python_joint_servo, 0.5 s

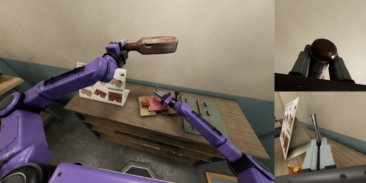R joints 33 44 129 98 -24 -15 83, 603 -64 148, 60 80 2, 80 -60 0, 7. L joints 89 55 112 125 -2 74 148, 591 136 469, 98 -18 4, -2 13 99, 38. Torso joints 793. Base. Camera 130 11 649, 67 10 -73, 14 -99 0
right.servo_j([0.579, 0.761, 2.253, 1.704, -0.411, -0.263, 1.453])
right.gripper.move(0.007)
left.servo_j([1.554, 0.952, 1.948, 2.182, -0.037, 1.287, 2.586])
left.gripper.move(0.038)
torso.move(0.793)
base.move(0.000, 0.000, 0.000)

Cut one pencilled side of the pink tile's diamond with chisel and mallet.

right.servo_j([0.582, 0.766, 2.249, 1.708, -0.413, -0.259, 1.455])
right.gripper.move(0.000)
left.servo_j([1.612, 0.807, 1.877, 2.189, -0.240, 1.586, 2.595])
left.gripper.move(0.027)
